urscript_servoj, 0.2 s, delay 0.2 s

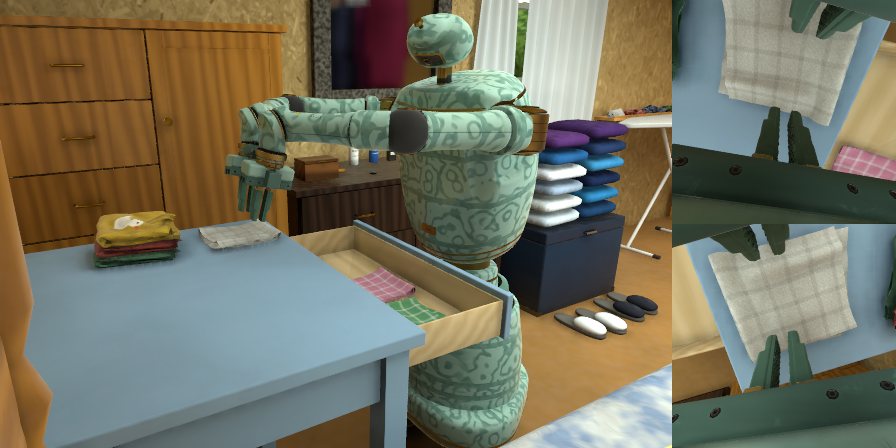R joints 110 29 -94 84 114 -91 -8, 641 -130 884, 23 11 -97, 97 0 23, 11. L joints 109 1 -92 62 113 -93 -2, 645 -36 885, 23 -10 -97, -97 1 -23, 11. Torso joints 193. Base. Camera 1048 1002 1204, -48 -82 -30, -86 51 -1
servoj([1.9179, 0.5086, -1.6396, 1.4596, 1.9839, -1.5839, -0.1474]) # right
rq_move(230) # right
servoj([1.8963, 0.0224, -1.6090, 1.0735, 1.9695, -1.6302, -0.0381]) # left
rq_move(230) # left
set_torso([0.193])
set_base([0.000, 0.000, 0.0000])

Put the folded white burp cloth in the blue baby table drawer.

servoj([1.8988, 0.5098, -1.6289, 1.4035, 1.9743, -1.5770, -0.2060]) # right
servoj([1.8770, -0.0431, -1.5997, 0.9545, 1.9393, -1.6102, -0.0978]) # left
